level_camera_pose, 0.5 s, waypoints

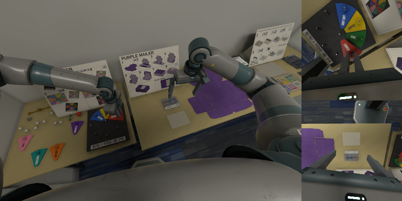R 171 500 370, 0 100 0, -99 0 -17, 128. L -196 636 321, 1 100 0, 12 0 99, 16. Base. Camera 1519, 0 83 55, 100 0 0
R543625343500600500401500483128 L451659330501600500512500599016 B500500500

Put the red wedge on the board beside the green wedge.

L450663330500600500512500599000
